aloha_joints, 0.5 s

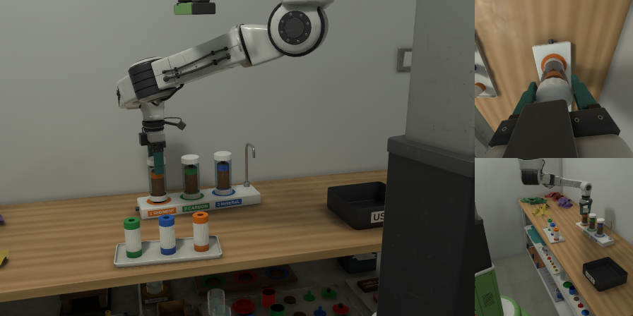R joints -47 72 96 57 -78 -75 -96, 900 140 154, 0 0 -100, 99 -10 0, 67. Torso joints 589. Base. Camera -515 594 613, 85 -45 -28, -47 -88 -2
[-0.823, 1.256, 1.681, 0.986, -1.360, -1.311, -1.677, 0.72, 0.589, 0.000, 0.000, 0.000]

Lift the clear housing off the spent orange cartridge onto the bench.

[-0.817, 1.284, 1.738, 0.986, -1.415, -1.277, -0.585, 0.72, 0.589, 0.000, 0.000, 0.000]
